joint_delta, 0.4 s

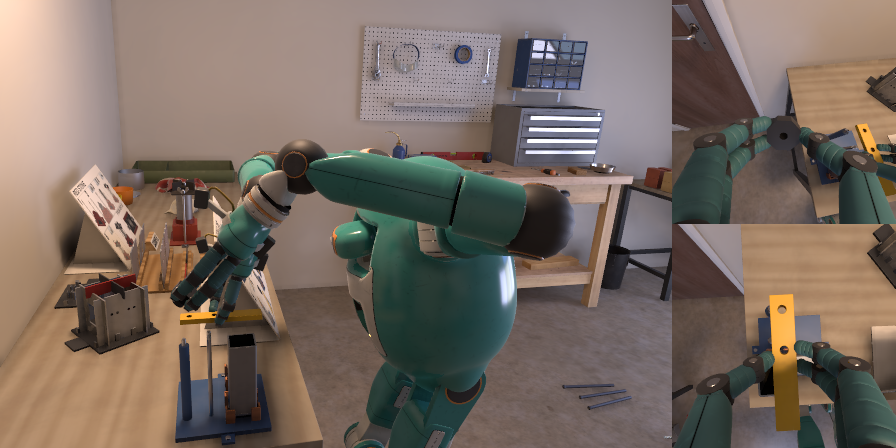R joints 112 4 -70 69 -105 93 -3, 451 191 1015, 33 -1 -94, 1 -100 2, 20, tips 0 -18 145, 12 19 146, -12 19 146. L joints 96 110 -69 115 -82 59 -67, 494 392 1151, 64 -12 -76, -18 -98 0, 27, tips 0 23 145, 12 -22 146, -12 -20 146. Torso joints 469. Base. Camera 463 1099 1463, -23 -93 -29, -97 23 4

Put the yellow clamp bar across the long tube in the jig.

R502462491428495478465485t500523490i500481493m500481493 L500500500500500500500485t500474490i500523491m500519494 B500500500
